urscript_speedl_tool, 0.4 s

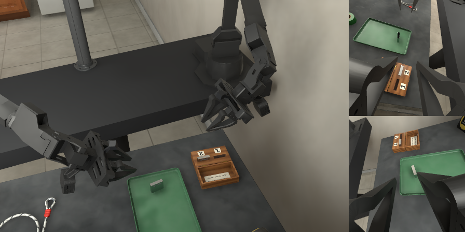R -137 653 579, 68 67 30, 39 1 -92, 38. L 66 612 678, -67 71 -21, -29 1 96, 35. Camera 766, -2 65 76, 100 4 0

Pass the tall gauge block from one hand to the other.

speedl(in_tool([-0.022, 0.051, 0.092, -0.08, -0.07, 0.01]), a=5) # right
rq_move(118) # right
speedl(in_tool([0.000, 0.000, 0.000, 0.00, 0.00, 0.00]), a=5) # left
rq_move(122) # left
